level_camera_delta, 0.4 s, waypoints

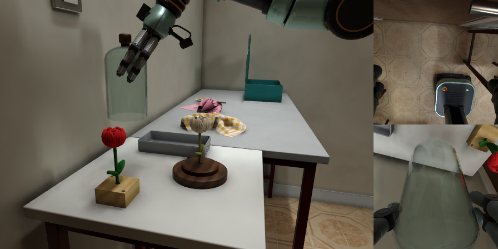R -123 43 589, -54 84 -7, 12 -1 -99, 83, tips 0 -51 145, 12 49 147, -12 50 147. L -255 30 67, 0 100 0, 23 0 97, 126, tips 0 75 145, 12 -74 147, -12 -74 147. Camera 1073, 0 27 96, 100 -2 0

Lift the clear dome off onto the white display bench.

R498597502501501501485t500521498i500483499m500484499 L501500500500500500500
